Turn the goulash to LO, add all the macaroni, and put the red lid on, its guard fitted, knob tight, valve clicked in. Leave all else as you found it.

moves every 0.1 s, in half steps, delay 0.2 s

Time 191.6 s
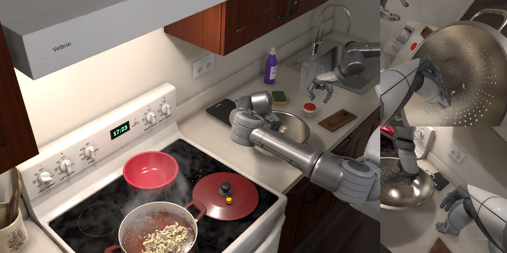C538 R644765646500600500417500556039t514523634i525579635m507579635r489544571e751698629 L583804621475597498418478448009t517467622i518431623m506453581r489457571e548724534

L493534496
L494524495
L497512495
hold
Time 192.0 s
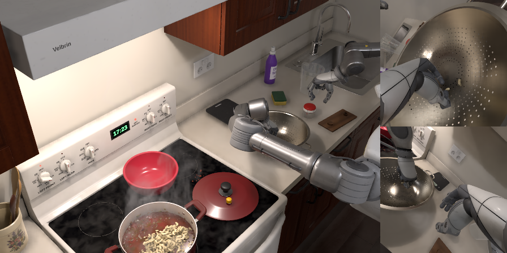C538 R644765646500600500417500556039t514523634i525579635m507579635r489544571e751698629 L582811621475597498418478448009t517467622i518431623m506453581r489457571e549730534

hold
hold
hold
L500498497
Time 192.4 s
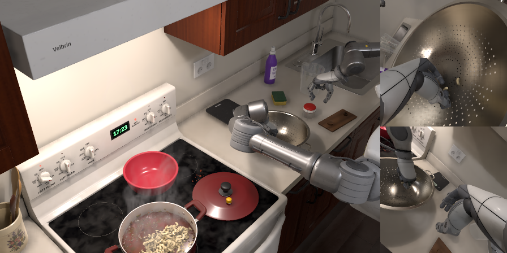C538 R644765646500600500417500556039t514523634i525579635m507579635r489544571e751698629 L582811621475597498418478448009t517467622i518431623m506453581r489457571e548730534

hold
hold
L501500496
hold
